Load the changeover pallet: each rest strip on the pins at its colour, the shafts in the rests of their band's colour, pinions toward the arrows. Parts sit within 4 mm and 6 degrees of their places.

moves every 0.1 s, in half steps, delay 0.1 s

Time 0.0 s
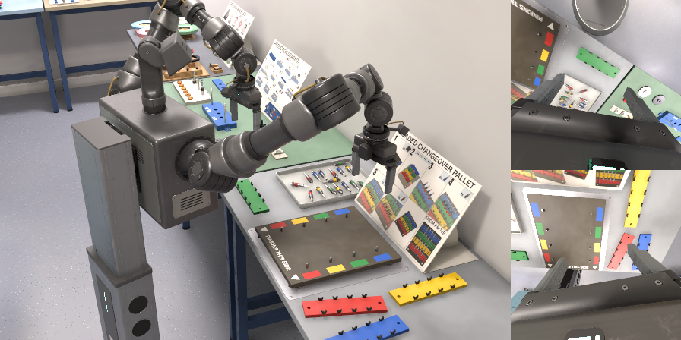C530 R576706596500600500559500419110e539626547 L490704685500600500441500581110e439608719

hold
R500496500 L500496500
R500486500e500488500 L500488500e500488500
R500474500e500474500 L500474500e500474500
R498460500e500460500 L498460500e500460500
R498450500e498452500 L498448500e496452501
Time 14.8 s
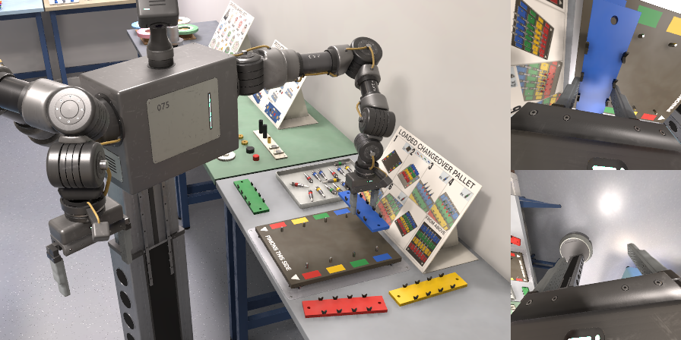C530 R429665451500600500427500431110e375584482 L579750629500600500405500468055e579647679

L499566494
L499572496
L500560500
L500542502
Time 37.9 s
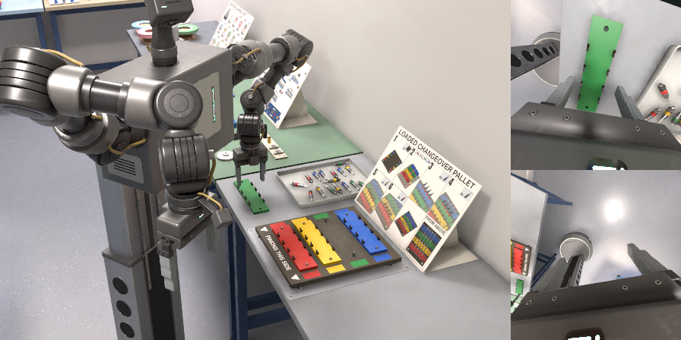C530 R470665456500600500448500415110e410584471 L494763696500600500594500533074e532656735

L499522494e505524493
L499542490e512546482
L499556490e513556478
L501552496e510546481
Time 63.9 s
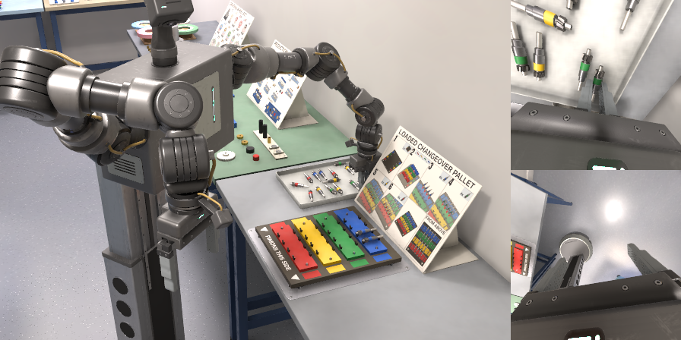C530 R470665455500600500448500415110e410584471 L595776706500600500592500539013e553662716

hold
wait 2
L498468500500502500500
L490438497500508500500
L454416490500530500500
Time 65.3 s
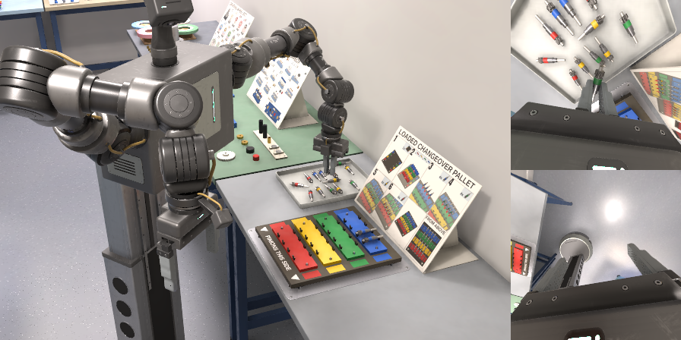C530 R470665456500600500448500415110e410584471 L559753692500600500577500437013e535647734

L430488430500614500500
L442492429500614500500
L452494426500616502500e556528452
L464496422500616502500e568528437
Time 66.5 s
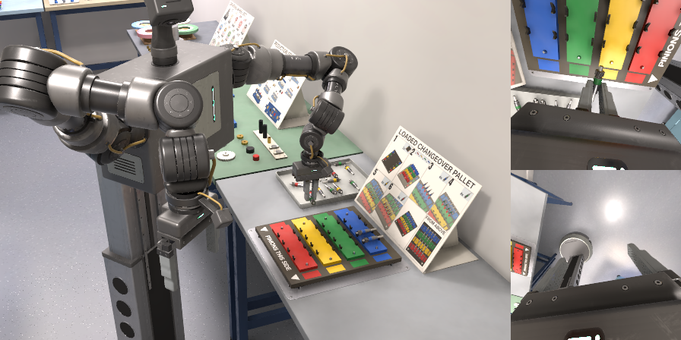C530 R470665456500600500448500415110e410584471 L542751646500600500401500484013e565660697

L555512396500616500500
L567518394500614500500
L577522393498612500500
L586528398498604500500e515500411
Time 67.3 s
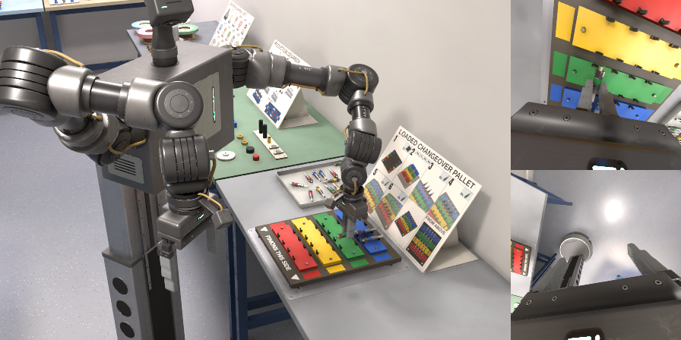C530 R470665455500600500448500415110e410584471 L567760609499600500463499593013e574662662

L502516502
L498504502500500500500
hold
L500500500
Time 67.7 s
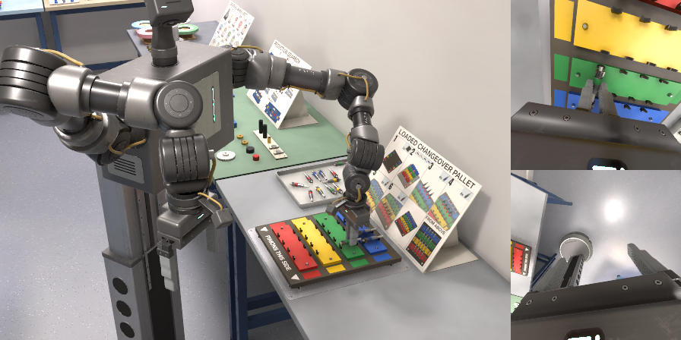C530 R470665456500600500448500415110e410584471 L568764608500600500467500594013e574665661

L500500500
hold
hold
hold
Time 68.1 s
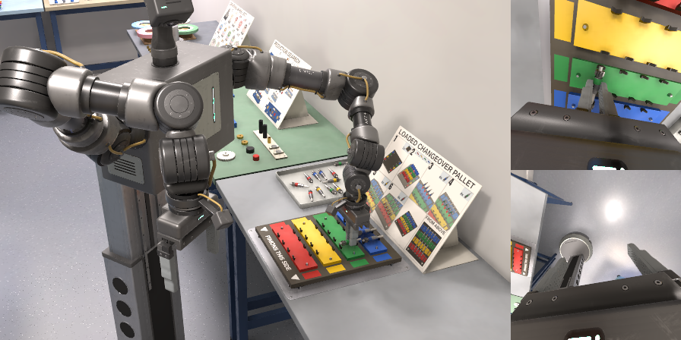C530 R470665455500600500448500415110e410584471 L568764608500600500467500594013e574665661

hold
L498500502
hold
hold
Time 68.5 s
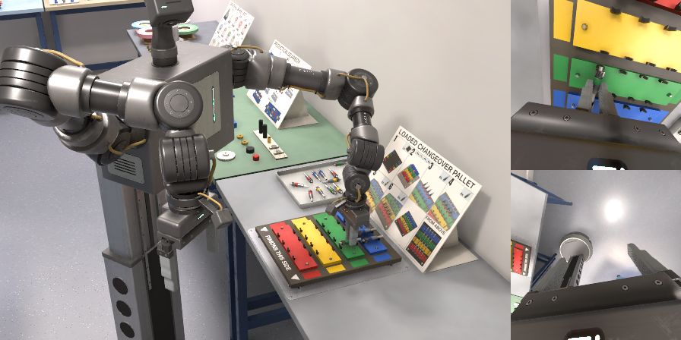C530 R470665456500600500448500415110e410584471 L568764608500600500467500594013e574665661

L500498500
hold
L502504500
L500512500
L500516500
hold
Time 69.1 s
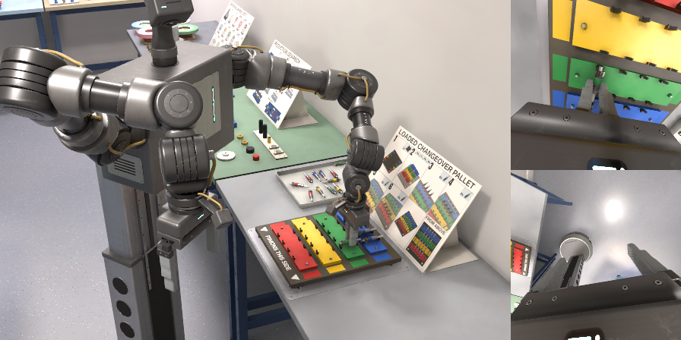C530 R470665455500600500448500415110e410584471 L568765609500600500467500594013e574665661

L500504500500500498511
hold
hold
hold
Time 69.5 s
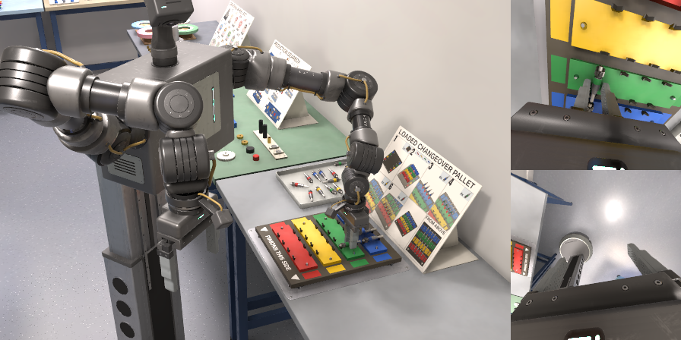C530 R470665455500600500448500415110e410584471 L568767609501600500467500594024e574666661

L500482502
L499454504500494500500
L495436525500468500500
L485440556500430500500
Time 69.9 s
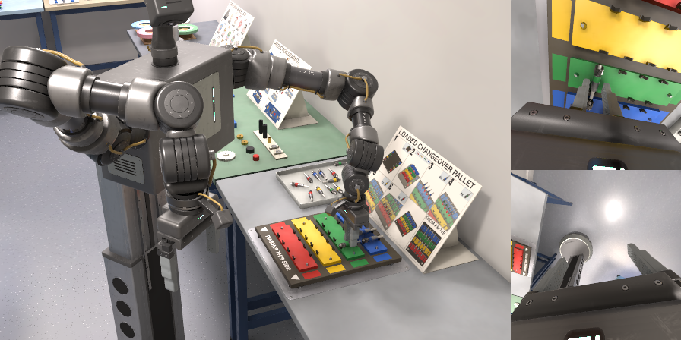C530 R470665455500600500448500415110e410584471 L568763609501600500466500594024e574664662

L483458583500398500500
L484474593500386502500
L488484594500382502500
L492488594500382502500e474488596
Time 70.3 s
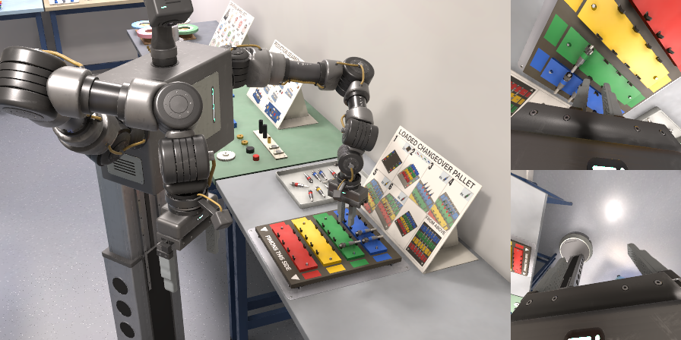C530 R470665455500600500448500415110e410584471 L565754622501600500420501561024e573660676

L496492591500382500500e470488591
L500496589500382500500e467484587
L501498589502382500500e463488588
L503500588500382500500e458488582
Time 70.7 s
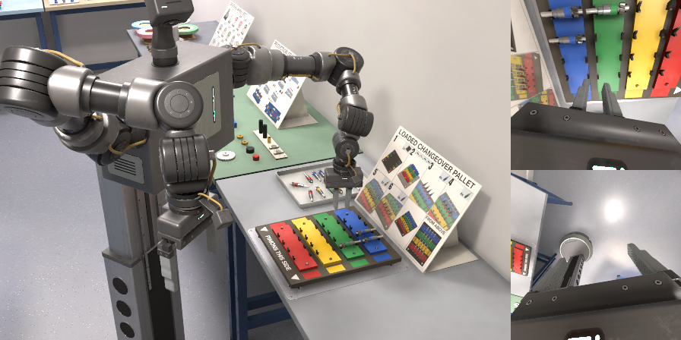C530 R470665455500600500448500415110e410584471 L564752640500600500401500486024e567658695

L508502590500382500500
L512502589500382500500
L513504587500382500500
L515506587500384500500
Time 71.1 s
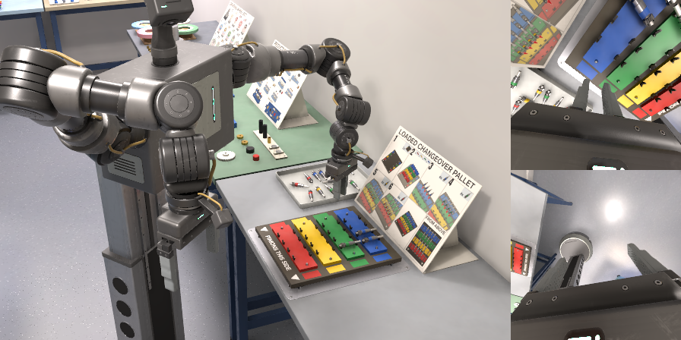C530 R470665456500600500448500415110e410584471 L565752657500600500440500420024e558656710

L519508586500382500500
L523510586500382500500
L525512585500382500500
L529512585502384500500
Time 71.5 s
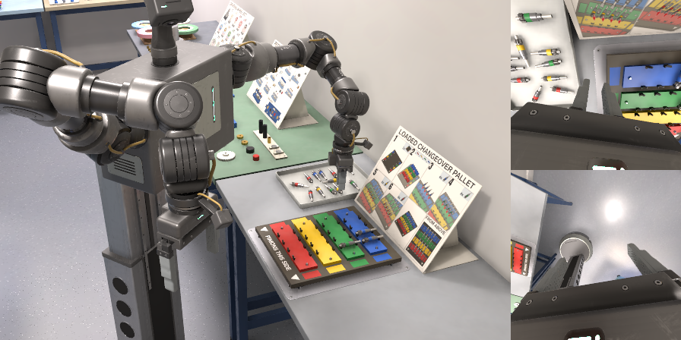C530 R470665455500600500448500415110e410584471 L569754673500600499514500401024e549653722

L531514585502384500500
L535516582500384500500
L539520582500382500500
L541524581500382500500
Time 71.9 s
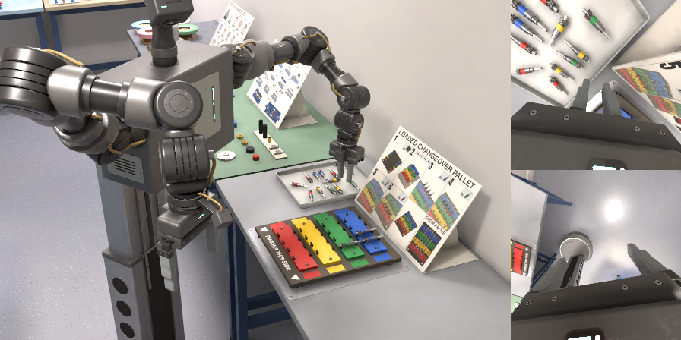C530 R470665456500600500448500415110e410584471 L575757689500600500580500440024e543651727

L545530579502386500500
L546538577502390498500
L540544557502414498500
L523548535500448500500e521520479
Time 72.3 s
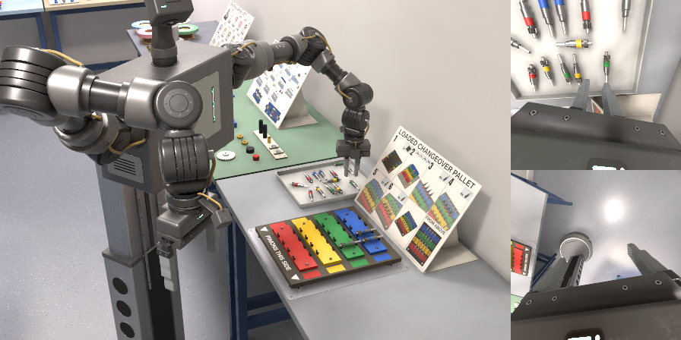C530 R470665456500600500448500415110e410584471 L583763705500600500599500511024e543653728

L510540513500480500500
hold
hold
hold
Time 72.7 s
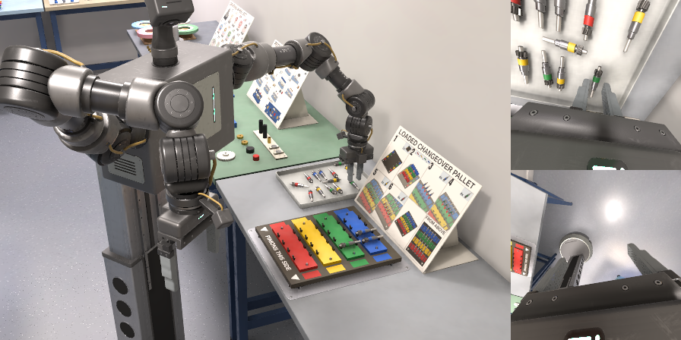C530 R471665456500600500448500415110e410584471 L586770709500600500594500534024e546656725

L498500500
L500504500
L500518500
L500532498
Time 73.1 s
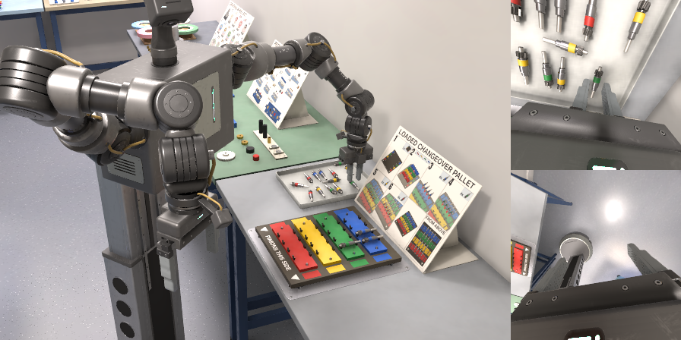C530 R470665456500600500448500415110e410584471 L586770709500600500594500534024e546656725

L500530500
L500520500
hold
hold
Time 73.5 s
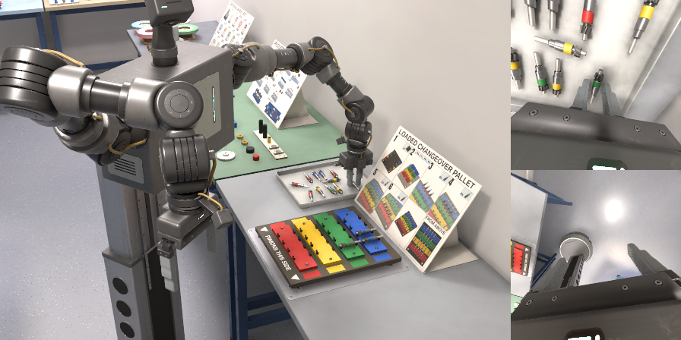C530 R470665455500600500448500415110e410584471 L586775709500600500594500534024e547659722

hold
L500500500500500500483
hold
hold
hold
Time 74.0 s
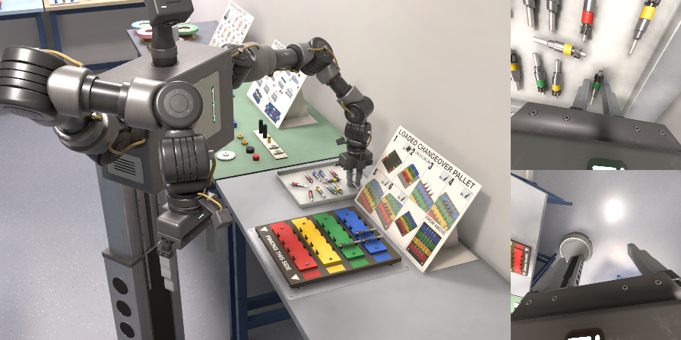C530 R470665456500600500448500415110e410584471 L586776709500600500594500534017e548659722

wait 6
L500500498
hold
hold
L497472496500506500500
L491444489500518500500
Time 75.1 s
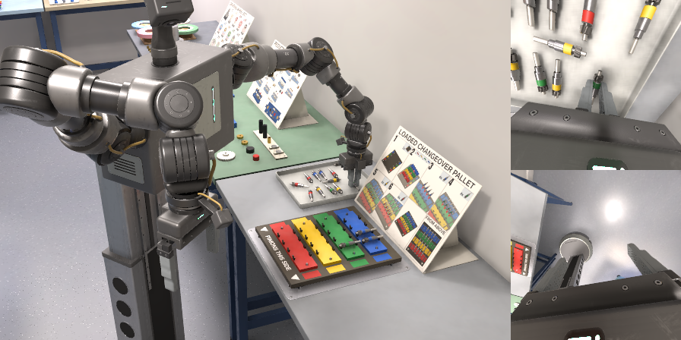C530 R470665456500600500448500415110e410584471 L586776709500600500594500534013e548659722

L474438469500552500500
L457452447500588500500
L449464432500612500500
L450472428500616500500
